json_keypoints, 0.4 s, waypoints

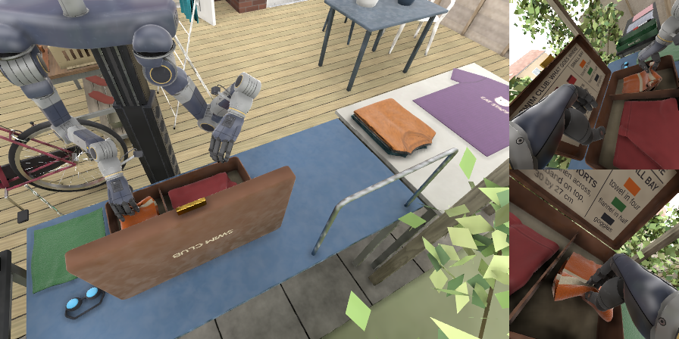R 375 70 911, 17 12 -98, 92 35 20, 7, tips 14 28 124, 21 50 126, 3 51 127, -13 47 122, -28 85 110. L 287 396 1113, 22 -13 -97, -83 49 -26, 42, tips 15 -18 124, 21 -75 125, 4 -76 125, -13 -76 122, -27 -78 109. Base. Camera 897 463 1806, -61 5 -79, 5 100 2
{"right": {"points": [355.4, 55.4, 1028.9, 362.8, 65.3, 908.7, 387.7, 74.8, 914.2], "thumb": [14.1, 28.0, 124.3], "index": [21.4, 49.8, 125.5], "middle": [2.8, 50.7, 127.2], "ring": [-12.7, 47.0, 121.7], "little": [-27.8, 85.4, 109.8]}, "left": {"points": [259.8, 411.8, 1228.5, 260.7, 411.4, 1104.5, 312.4, 380.7, 1120.6], "thumb": [15.3, -18.3, 124.2], "index": [20.7, -75.3, 125.1], "middle": [3.6, -75.9, 125.4], "ring": [-12.5, -76.0, 121.7], "little": [-27.4, -78.2, 109.1]}, "base": [0.0, 0.0, 0.000]}

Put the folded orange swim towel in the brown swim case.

{"right": {"points": [352.0, 53.3, 998.3, 350.6, 59.4, 878.0, 369.7, 66.7, 879.9], "thumb": [20.1, 71.5, 103.3], "index": [17.5, 23.6, 111.3], "middle": [5.1, 35.0, 118.1], "ring": [-12.5, 46.4, 121.4]}, "left": {"points": [260.3, 411.9, 1228.5, 260.9, 411.2, 1104.6, 312.6, 380.2, 1120.7], "thumb": [15.0, -17.6, 124.1], "index": [20.5, -75.1, 125.0], "little": [-27.3, -78.3, 109.1]}, "base": [0.0, -0.3, 0.000]}
